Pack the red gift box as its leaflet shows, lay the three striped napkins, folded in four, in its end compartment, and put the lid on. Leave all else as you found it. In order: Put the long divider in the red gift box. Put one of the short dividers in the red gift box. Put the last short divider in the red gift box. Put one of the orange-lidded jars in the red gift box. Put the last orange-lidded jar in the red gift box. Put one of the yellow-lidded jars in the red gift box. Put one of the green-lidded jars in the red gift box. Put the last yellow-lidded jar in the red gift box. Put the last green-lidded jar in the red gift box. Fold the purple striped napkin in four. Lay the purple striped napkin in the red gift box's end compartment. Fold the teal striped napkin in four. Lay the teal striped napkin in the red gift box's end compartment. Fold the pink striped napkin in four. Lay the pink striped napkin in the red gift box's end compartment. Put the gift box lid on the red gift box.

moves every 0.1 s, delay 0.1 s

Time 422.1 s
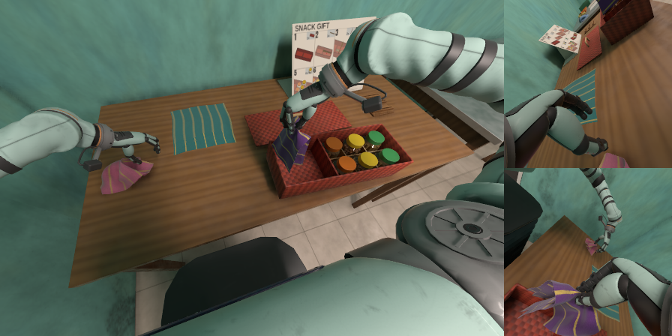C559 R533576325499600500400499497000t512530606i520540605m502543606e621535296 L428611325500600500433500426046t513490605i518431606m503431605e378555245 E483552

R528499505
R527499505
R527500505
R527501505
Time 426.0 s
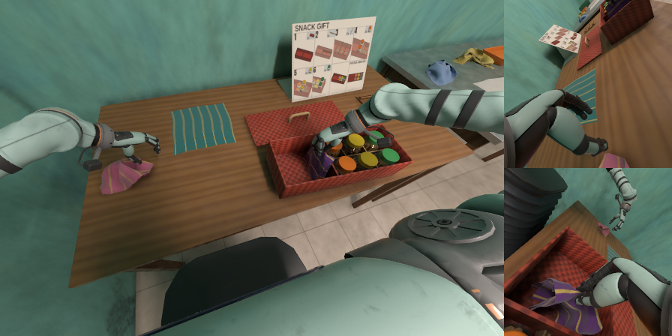C559 R563609332499600499400499498000t512530606i520540605m502543606e628534284 L428611325500600500433500426046t513490605i518431606m503431605e378555245 E483552

R490507497500499501500
R490506497500499501500
R490507496500500502500
R490507496
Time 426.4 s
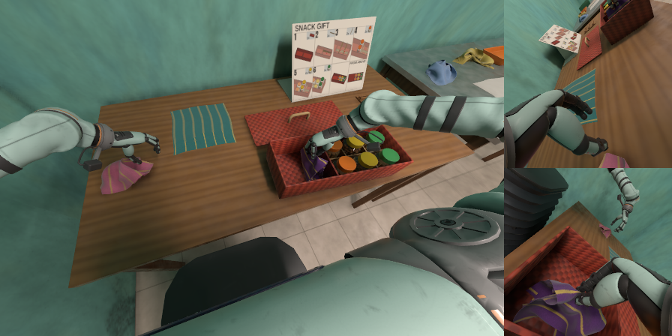C559 R558613331497600499400497496000t512530606i520540605m502543606e627537287 L428611325500600500433500426046t513490605i518431606m503431605e378555245 E483552

R490506496500499501500
R490506497
R490507497500499502500
R491507497
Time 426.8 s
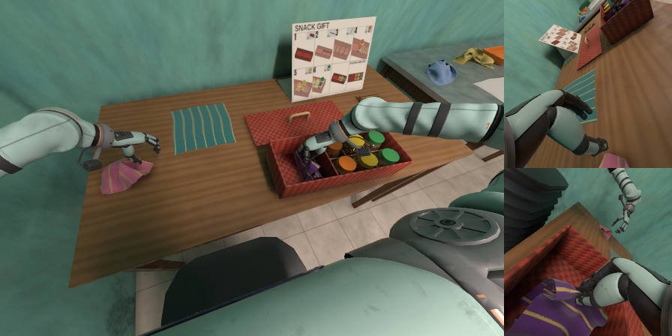C559 R554616330496600499400496495000t512530606i520540605m502543606e626541289 L428611325500600500433500426046t513490605i518431606m503431605e378555245 E483552

R491507497501499501500
R491507496501499501500
R491508496500499502500
R491508497
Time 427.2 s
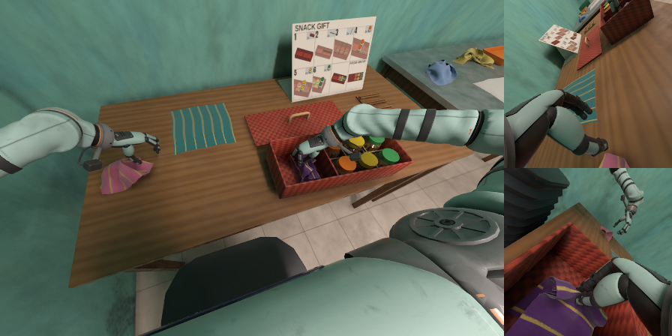C559 R550620329493600499400493493000t512530606i520540605m502543606e625545291 L428611325500600500433500426046t513490605i518431606m503431605e378555244 E483552

R491508497500500501500
R491507497500499501500
R491507497500499502500
R492508497
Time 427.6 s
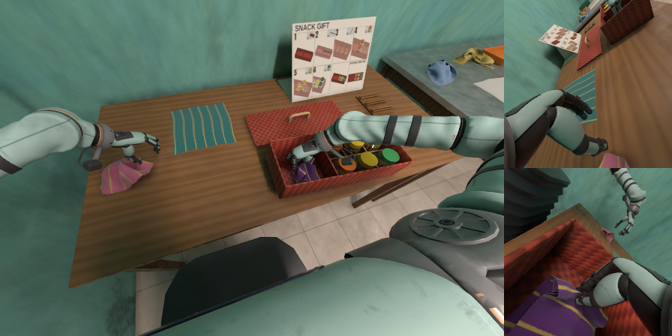C559 R545625328491600499401491492000t512530606i520540605m502543606e624550293 L428611325500600500433500426046t513490605i518431606m503431605e378555244 E483552

R492508497501499501500
R493506497501499501500
R494505498500500501500
R495504498500500501500
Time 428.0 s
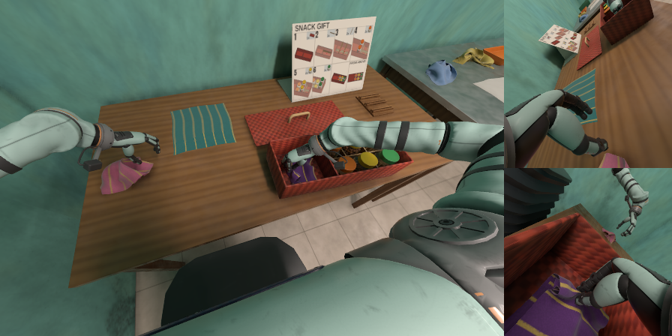C559 R542628327489599499401489491000t512530606i520540605m502543606e623554295 L428611325500600500433500426046t513490605i518431606m503431605e378555244 E483552

R496503498
R498502498
R499500499
hold
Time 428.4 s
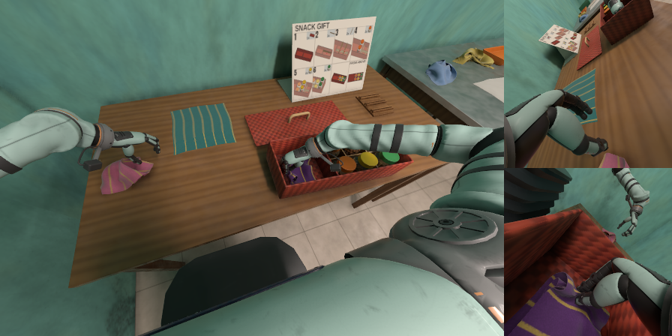C559 R540630327488599499401488491000t512530606i520540605m502543606e622556295 L428611325500600500433500426046t513490605i518431606m503431605e378555245 E483552

hold
hold
Rt502514495i497497498m501498498
Rt501500498i498509501m501509499
Rt501490498i499518501m501512498
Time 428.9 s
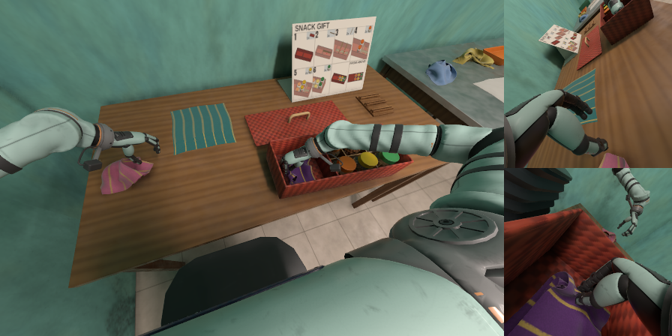C559 R540630327488599499401488491000t512530606i519541605m503544606e622557296 L428611325500600500433500426046t513490605i518431606m503431605e378555245 E483552

Rt501487499i500518500m501515499
Ri499513500
Rt500495500i499505499
Ri499501500m500501501
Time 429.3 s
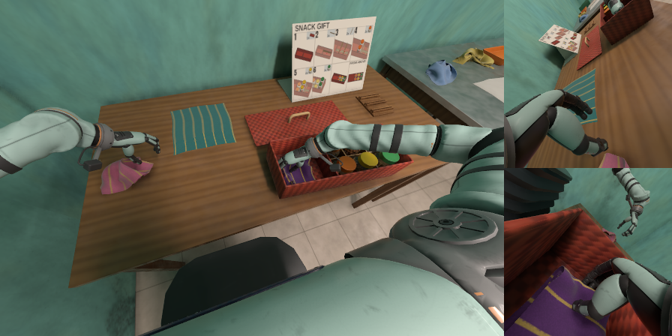C559 R540630327488599499401488491027t513519604i518559605m504559605e622557295 L428611325500600500433500426046t513490605i518431606m503431605e378555244 E483552

R500498499
hold
R500497499
hold
R500497499
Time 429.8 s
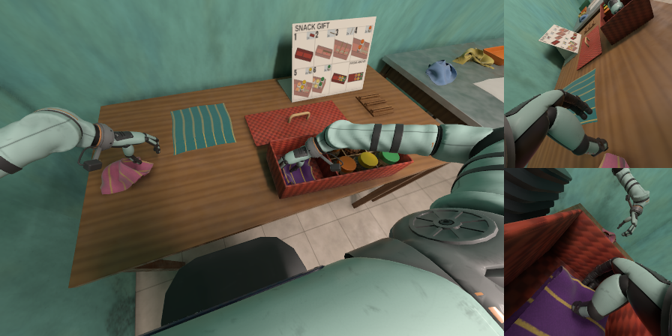C559 R540630327488599499401488491028t513519604i518560605m504559606e622556295 L428611325500600500433500426046t513490605i518431606m503431605e378555244 E483552

R500497499
R500496499
R500493499
R500491499
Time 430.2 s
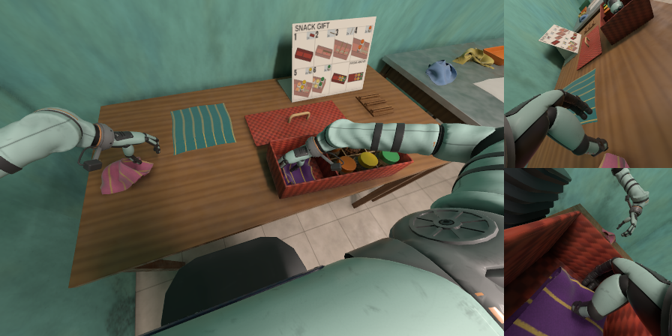C559 R540629327488599499401488491028t513519604i518560605m504559606e622556295 L428611325500600500433500426046t513490605i518431606m503431605e378555244 E483552

R500488499
R501484499
R501481499
R500478499
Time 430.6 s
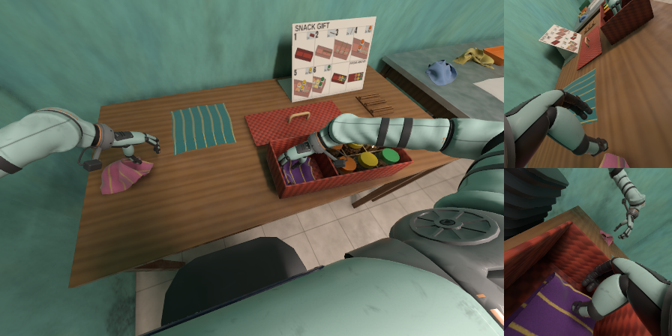C559 R540623327488599499401488491028t513519604i518560605m504559606e623552295 L428611325500600500433500426046t513490605i518431606m503431605e378555244 E483552

R500474499
R500472499
R501471500
R501472499e501483498
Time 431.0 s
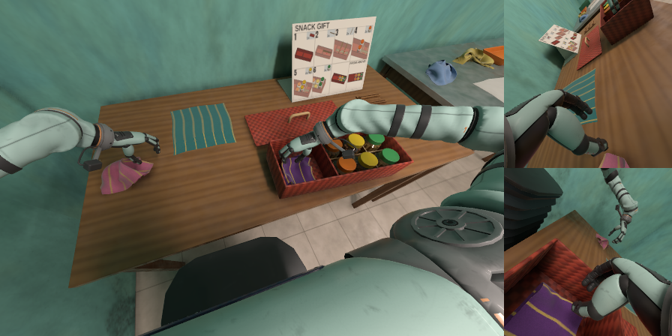C559 R541612327488599499401488491028t513519604i518560605m504559606e624546293 L428611325500600500433500426046t513490605i518431606m503431605e378555245 E483552

R501475499
R500479499
R500484499
R501489500
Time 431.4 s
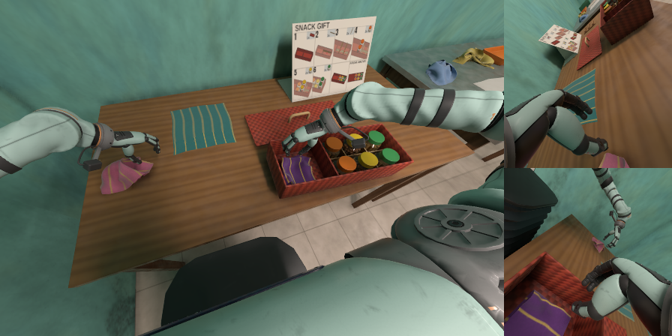C559 R541602327488599499401488491028t513519604i518560605m504559606e625539291 L428611325500600500433500426046t513490605i518431606m503431605e378555245 E483552

R500494500
hold
hold
hold
R496498501500501500500t500495500i500505500m500505500 L500498501500499500500t500499500i500501500m500501500
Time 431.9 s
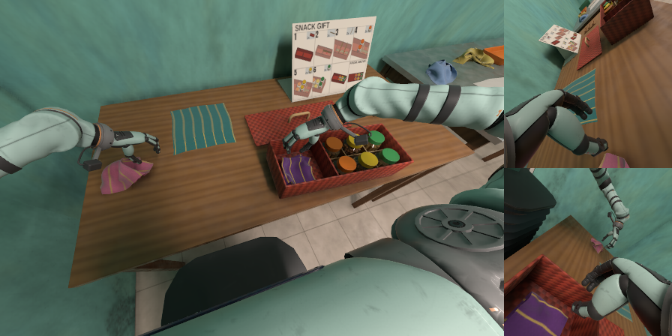C559 R541600327488599499401488491028t513519604i518560605m504559606e625538291 L428611325500600500433500426046t513490605i518431606m503431605e378555244 E483552

R492497504500503500500t500492500i500508500m500508500 L500498504500497500500
R489497507500505500500 L500499506500496500500
R486497509500506500500 L501499507500496500500
R483497510500507499500 L500499508500495500500
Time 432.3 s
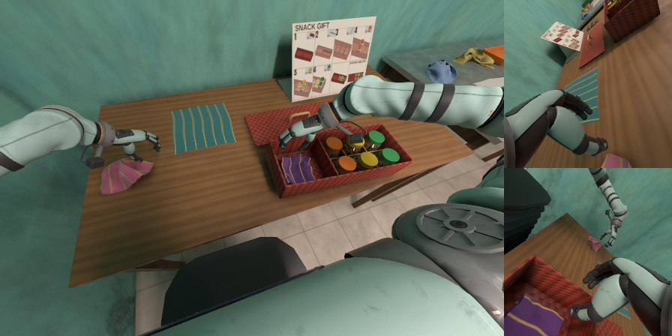C559 R538600329488599499401488496041t513513604i518566606m504566606e624540293 L428611327500600500435500424044t513489605i518432606m503432605e379555246 E483552

R481497511500509499500 L500499509501494500500
R479496513501510500500 L501498511501493500500
R477495515501510500500 L501498513500492500500
R473495517500511499500 L500499514500491500500
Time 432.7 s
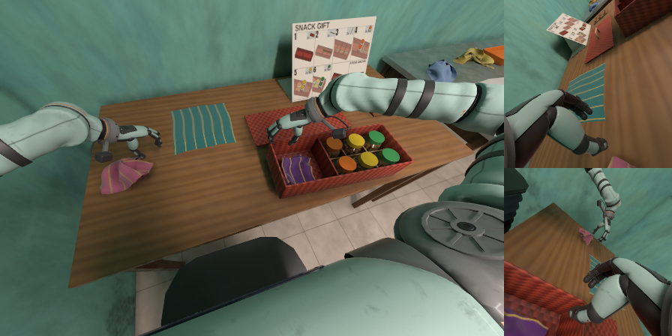C559 R529599335489599500401489508044t513511604i518567605m504567606e619543299 L428611331500600500443500418044t513489605i518432606m503432605e380555249 E483552

R471496518500513499500 L500499515501490500500
R472497520501513499500 L501498516501490500500
R474499520501513499500 L501498516500491501500
R477502520500513499500 L501498516500490501500
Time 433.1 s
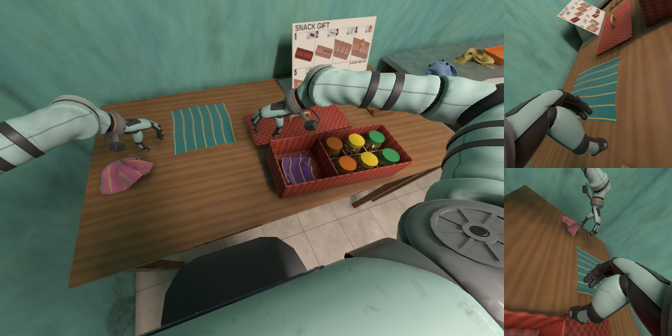C559 R517598343491600501404491526044t513511604i518567605m504567606e610546309 L428611339501600500455500411044t513489605i518432606m503432605e383556254 E483552

R480505521500513499500 L501498516501490500500
R480507522500514498500 L501499516501490500500
R480507522500514498500 L501499516501490500500
R481507522500513499500 L500499516500490500500
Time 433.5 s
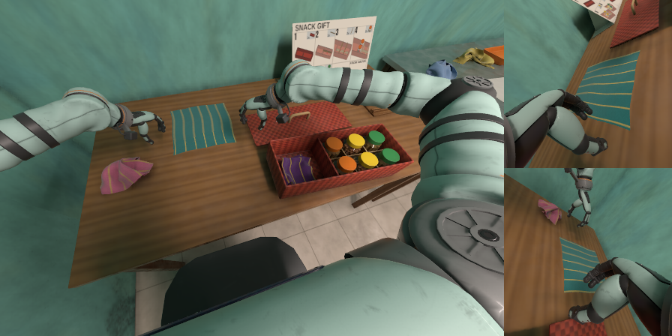C559 R507600353494600501411494545044t513511604i518567605m504567606e599549317 L428611346500600500469500405044t513489605i518432606m503432605e387556260 E483552

R481506522500513499500e472505513 L501500517500490501500
R481507521500513498500 L502501518501490501500
R481507521500513498500 L502502518501490500500
R481507522500513498500 L503503518501491500500
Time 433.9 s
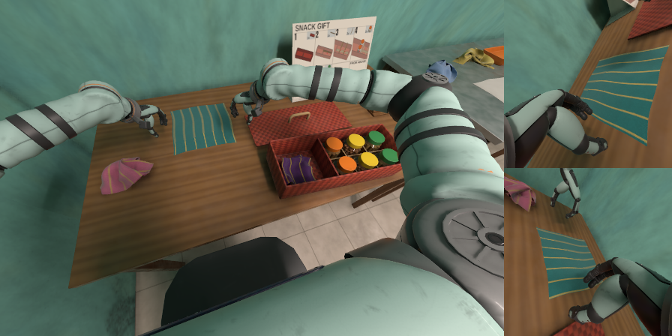C559 R498604363497600501422497562044t513511604i518567605m504567606e587552322 L429612355500600500485500401044t513489605i518432606m503432605e392557266 E483552

R481508522500513499500 L503503518501490500500
R482510523500513499500 L502504518500490501500
R483514523500513499500 L502506518500490501500
R485518523500513499500 L503510518501490500500
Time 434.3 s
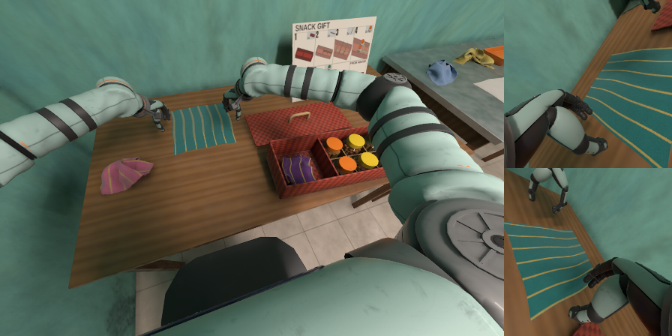C559 R489609373499600500436500577044t513511604i518567605m504567606e573555326 L429614363500600499500499400044t513489605i518432606m503432605e400559273 E483552

R487521522501512500500 L503513518501491500500
R488522521501510500500 L503515516501492501500
R490521519501509500500 L503517512501493501500
R492519516501508500500 L503517508501495500500
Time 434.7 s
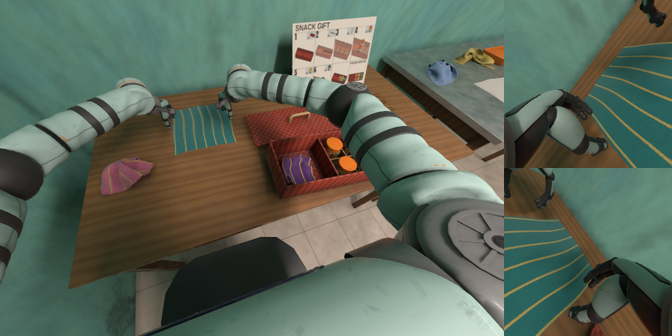C559 R482618384499600499450501587044t513511604i518567605m504567606e558560326 L430621372500600499514499401044t513489605i518432606m503432605e410563279 E483552

R494519512501506500500 L502516505501497500500
R496518507501504500500 L501514502500498501500
R499517503501503499500 L501513500
R501515500 L501511499
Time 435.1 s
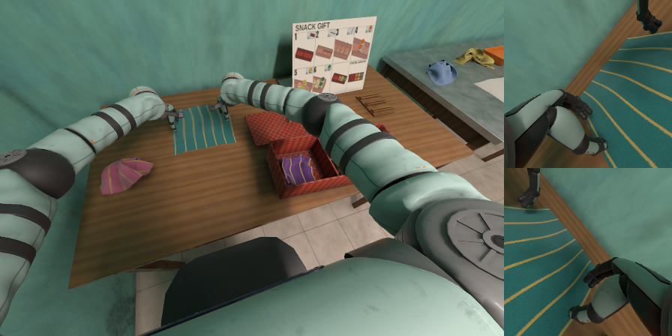C559 R479627390499600499459500591044t513511604i518567605m504567606e546565323 L431628375500600500520500402044t513489605i518432606m503432605e418567282 E483552

R501512498501500500500 L500508498
R501509498 L501505498
R501505498 L500503498
R501501498
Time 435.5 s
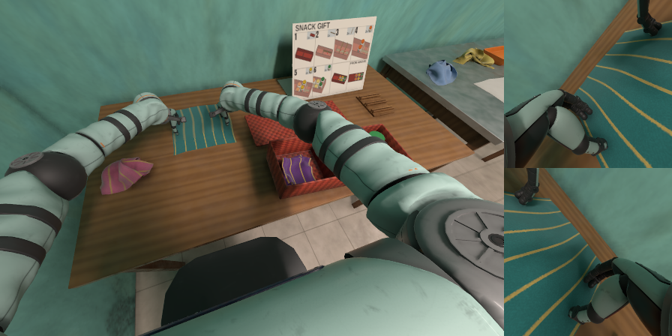C559 R479633390500600500460500592044t513511604i518567605m504567606e542569321 L431633375500600499520500402044t513489605i518432606m503432605e420569282 E483552

hold
hold
R501501498t500504500i500497500m499497500 L501500498t500497500i500503500m500503500
R501502498t500506500i500495500m500495500 L501501498t500495500i500505500m500505500
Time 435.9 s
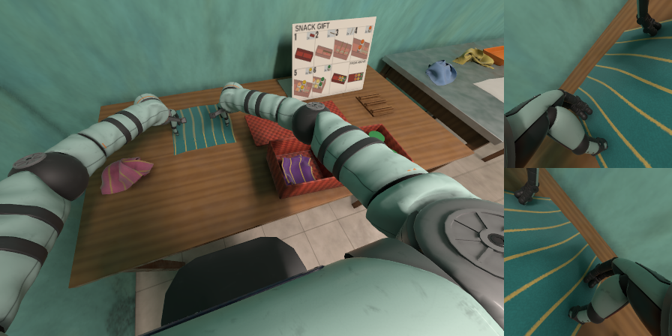C559 R479633391500600501460499592044t513511604i518567605m504567605e542569321 L431634376500600500520500402044t513489605i518432606m503432605e420570283 E483552

Ri500495500
Rt500505500i500495500m500495500 Lt500495500i500505500m500505500
Rt500504500i500495500m500495500 L500501499t500496500i500506500m500505500
Rt500504500i500494500m500495500 Lt500496500i500506500m500505500
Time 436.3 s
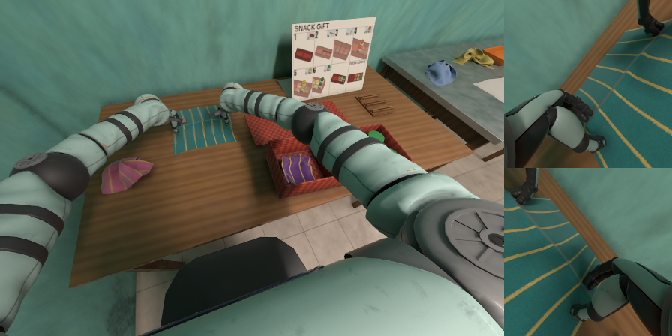C559 R478633391500600501460499592034t512515604i518563606m504562605e541569322 L431634376500600500520500402035t513485605i518436606m503438605e420570283 E483552

Rt500504500i500494500m500495500 Lt500495500i500506500m500505500
Rt500505500i500494500m500495500 Lt500495500i500507500m500505500
Ri500494500m500495500 Lt500495500i500507500m500505500
Rt500505500i500493500m500495500 Lt500495500i500507500m500505500
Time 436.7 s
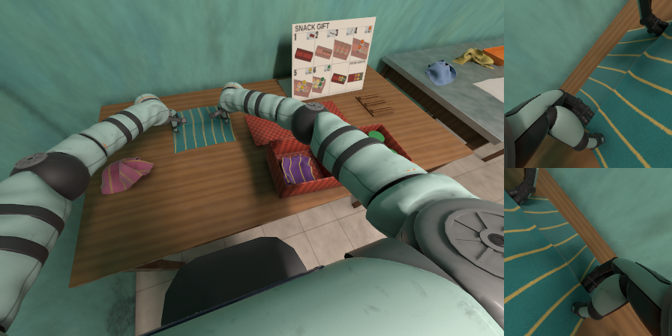C559 R478633391500600501460499592025t512519605i518558606m504556605e541569322 L431634376500600500520500402025t513480605i518442606m504444605e421570283 E483552

Rt500505500i500493500m500495500 Lt500495500i500508499m500505500
Rt500505500i500493500m500495500 Lt500495500i500508499m500505500
Rt500505500i500492499m500495500 Lt500494499i500507499m500505500
Rt500505500i500492499m500495500 Lt500494500i500506500m500505500
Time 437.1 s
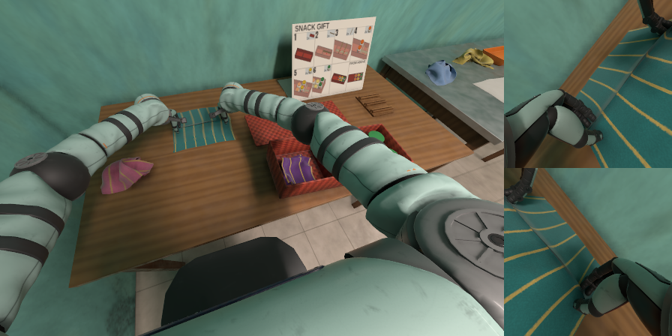C559 R478633391499600501460499592014t512524605i518551606m504550605e541569322 L431634376500600500520500402013t513476605i518451605m504450605e421570283 E483552

Rt500506500i500493500m500495500 Lt500494500i500505500m500505500
Rt500506500i500494500m500495500 Lt500495500i500505500m500505500
Rt500507500i500493499m500495500 Lt500493499i500506499m500505500
Rt500504500i500493498m500494500 Lt500492499i500506499m500505500
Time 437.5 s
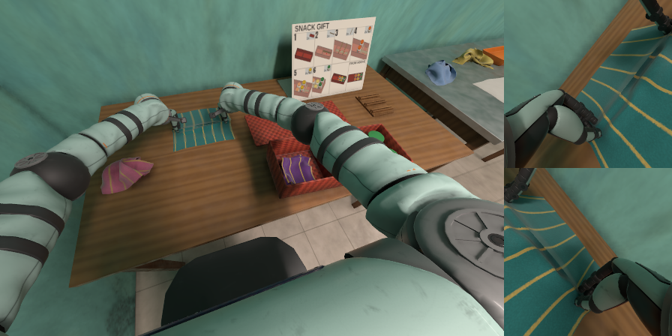C559 R478633391500600500460499592004t512528605i518544606m504545606e541569322 L431634376500600500520500402004t513472605i518456606m504456606e421570283 E483552

Rt500502499m500496499 Lt500497499i499501499m500506499
Rt501510497i499495498 L500502499500500500500t500491497i499505498m500503498
Rt502516495i498492496m500495497 Lt501484495i499509496m500505497
Rt502520494i498489495m500494497 L500502498t502479494i499511496m501505497
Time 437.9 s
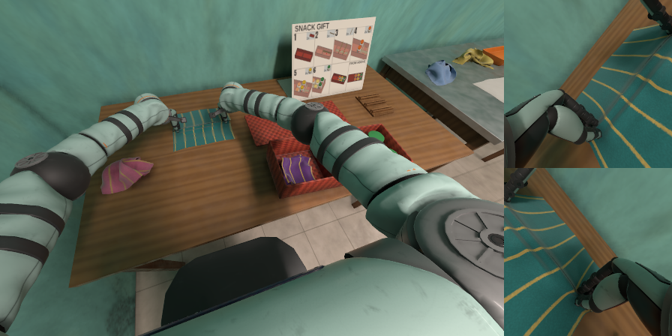C559 R478633391500600500460499592000t512529605i518541605m504543606e541569322 L431633376500600500520500402001t512473605i518459605m503459606e421570283 E483552

Rt502518494
hold
Lt501480493m500506497
L500502499
R503500499 L500499498
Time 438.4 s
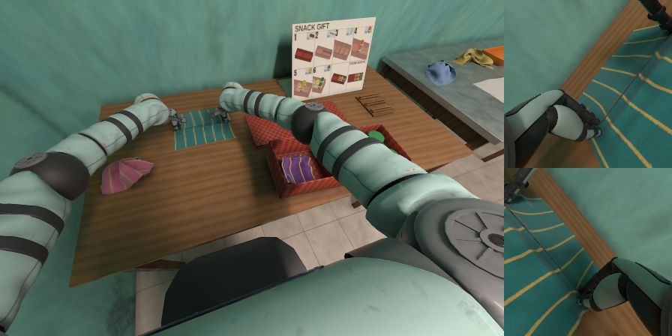C559 R478633391500600501460499592000t510531605i515541605m503543606e541569322 L431633376500600500520500402000t514471606i520458605m504459606e421570283 E483552

R503496499 L500496498
R502491499 L500491498
R502487498 L500486498e495491501
R502483497 L501483497e496490501
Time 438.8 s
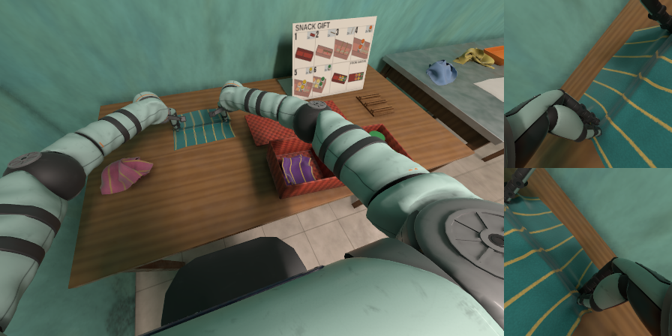C559 R479632390500600500460500592000t510531605i515541605m503542606e543568321 L431632375500600500520500402000t514470606i520458605m504459606e419569282 E483552

R502481496 L501481496e496492500
R502480497 L500480496e496491500
R501480497 L500480497
R502479497e504488504 L501479497
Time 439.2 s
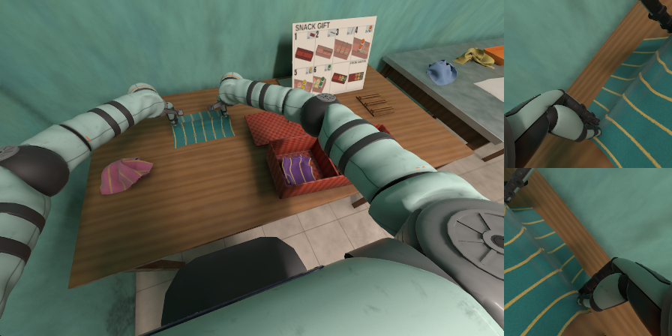C559 R479624390500600500460499592000t510531605i515541605m503542606e546565324 L431624375500600500520500402000t514470606i520458605m504459606e415564282 E483552

R502479496e504487504 L501479496
R502479496 L501479495
R502479495 L501479495
R502479494 L502479494
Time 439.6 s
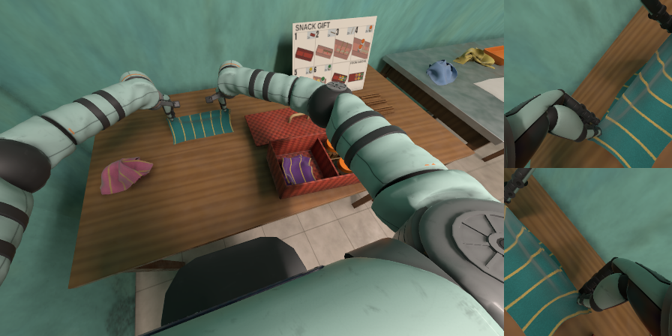C559 R479616389500600501460499592000t510531605i515541605m503542606e550559325 L431616374500600500520500402000t514470606i520458605m504459606e412559281 E483552

R503479494 L501479494
R503481491 L502481491
R504484488 L503484488
R505488484 L505488484
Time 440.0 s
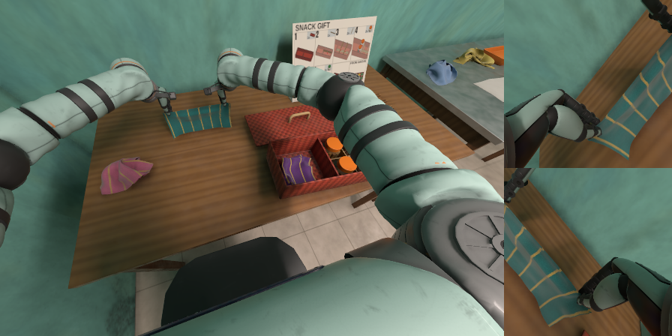C559 R480607386500600501460499592000t510531605i515541605m503542606e554555326 L432607371500600500520500402000t514470606i520458605m504459606e408555279 E483552

R507493482 L506493481
R507496481 L505496480
R506497480 L505498480
R507498480 L506499480
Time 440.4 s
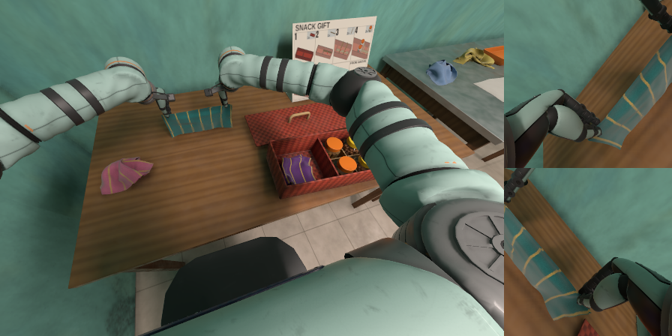C559 R482604379500600501460499592000t510531605i515541605m503542606e560553327 L434604364500600500520500402000t514470606i520458605m504459606e402553276 E483552

R507499480 L506498480
R507499480 L506498480
R507498480 L506499480
R506498481 L505499481e493496494
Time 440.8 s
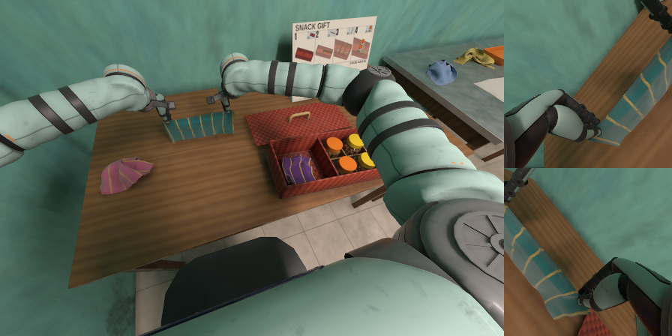C559 R485604371500600501460499592000t510531605i515541605m503542606e566552327 L437603356500600500520500402000t514470606i520459605m504459606e398552272 E483552

R505499483e505496500 L505498482
R505499485 L504498485
R504498487 L504499487
R504498490 L503499489
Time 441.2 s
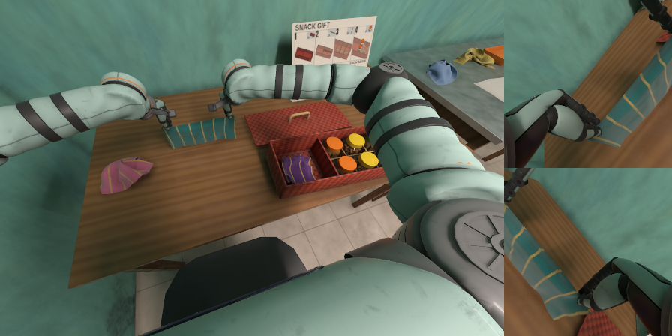C559 R487603364500600501460499592000t510531605i515541605m503542606e570550327 L439603349500600500520500402000t514470606i520459605m504459606e395551269 E483552

R503499492 L502499491
R502499495
R501499497 L500499498
hold
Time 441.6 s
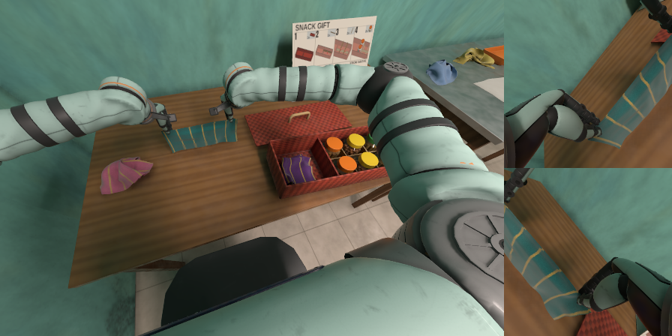C559 R488603361500600500460500592000t510531605i515541605m503542606e572550326 L440603346500600500520500402000t514470606i520458605m504459606e394550268 E483552

hold
hold
hold
hold
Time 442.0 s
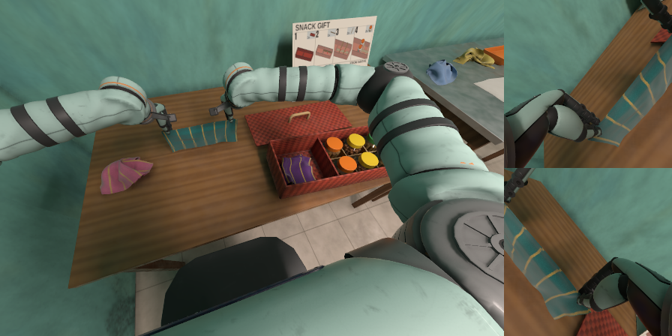C559 R488603360500600500460500592000t510531605i515541605m503542606e572550326 L440603345500600500520500402000t514470606i520458605m504459606e394550268 E483552

hold
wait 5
R501499499 L500499498
R502501496 L501501496
R502503493 L502503493
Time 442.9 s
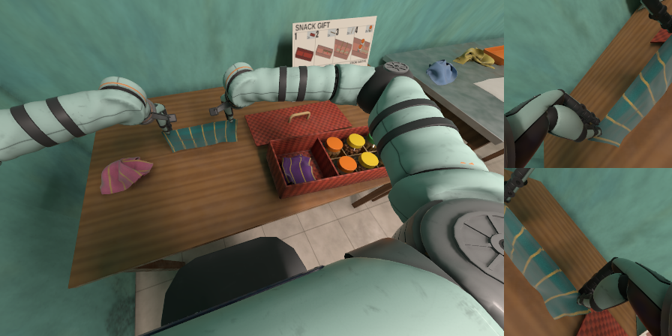C559 R488603360500600500460500592000t510531605i515541605m503542606e572550326 L441603345500600500520500402000t514470606i520458605m504459606e394550268 E483552

R503504491 L503505490
R504506489 L503506489
R504507488 L503506488
R504508488 L504507488
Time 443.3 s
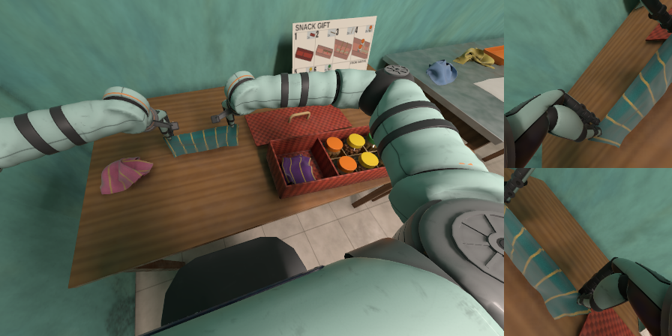C559 R490606356500600500460500592000t510531605i515541605m503542606e573551326 L442606341500600500520500402000t514470606i520458605m504459606e393551267 E483552

R504508488 L504509488
R504508489 L503509488
R504509489 L503509488
R504510489 L504510488
